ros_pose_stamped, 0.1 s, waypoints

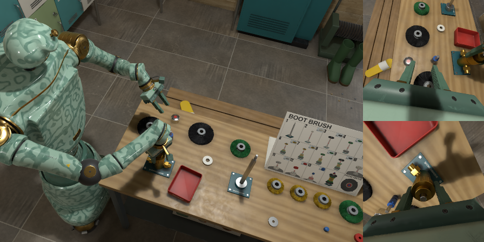R 521 41 869, -2 1 -100, -45 -89 0, 52. L 463 262 932, 63 -10 -77, -16 -99 0, 42. Base. Camera 741 -519 1994, -13 56 -82, 95 31 6
right_pose: {position: {x: 0.5214, y: 0.0410, z: 0.8693}, orientation: {x: -0.973, y: 0.231, z: 0.011, w: 0.003}}
right_gripper: {position: 0.0520}
left_pose: {position: {x: 0.4630, y: 0.2616, z: 0.9316}, orientation: {x: 0.937, y: -0.076, z: 0.339, w: 0.026}}
left_gripper: {position: 0.0423}
base: {forward: 0.0000, left: 0.0000, turn_left: 0.000}

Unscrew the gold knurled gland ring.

right_pose: {position: {x: 0.5261, y: 0.0395, z: 0.8693}, orientation: {x: -0.994, y: 0.109, z: -0.001, w: 0.010}}
right_gripper: {position: 0.0421}
left_pose: {position: {x: 0.4651, y: 0.2613, z: 0.9313}, orientation: {x: 0.938, y: -0.072, z: 0.337, w: 0.024}}
base: {forward: 0.0003, left: -0.0004, turn_left: 0.000}
